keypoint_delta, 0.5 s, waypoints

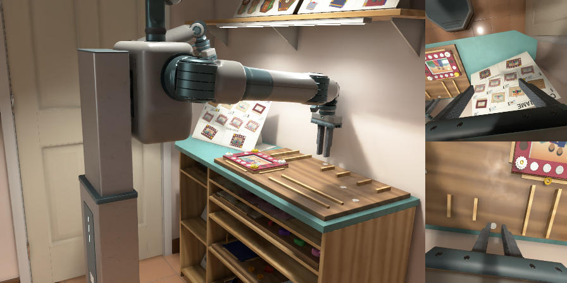R 466 457 1613, -1 100 0, -48 -1 88, 30. L 3 210 1917, 26 95 14, -49 0 87, 128. Base. Camera 524, 0 25 97, 100 -2 0

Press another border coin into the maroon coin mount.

R506523499504500498503501498 L500500500 B500500500
